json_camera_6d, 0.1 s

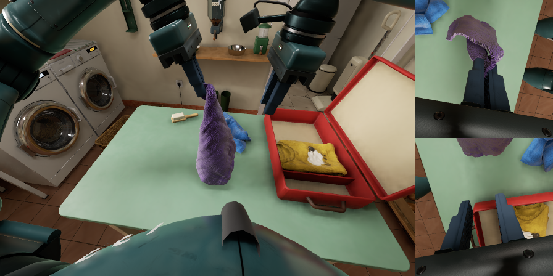R 132 -74 335, -12 68 72, 7 -72 69, 28. L -13 -102 324, 36 69 63, -15 71 -69, 3. Base. Head 9 46. Camera 507, 0 -70 -72
{"right": {"position": [0.132, -0.074, 0.335], "rotation": [-0.990, -0.138, -0.037, 0.074, -0.719, 0.692], "gripper": 0.028}, "left": {"position": [-0.013, -0.102, 0.324], "rotation": [0.923, -0.152, -0.353, -0.146, 0.711, -0.688], "gripper": 0.003}, "base": [0.000, 0.000, 0.000], "head": [0.149, 0.800]}

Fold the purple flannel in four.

{"right": {"position": [0.149, -0.075, 0.331], "rotation": [-0.967, -0.246, -0.065, 0.135, -0.713, 0.688], "gripper": 0.028}, "left": {"position": [-0.021, -0.111, 0.314], "rotation": [0.961, -0.072, -0.266, -0.137, 0.711, -0.689], "gripper": 0.000}, "base": [0.000, 0.000, 0.000], "head": [0.149, 0.800]}
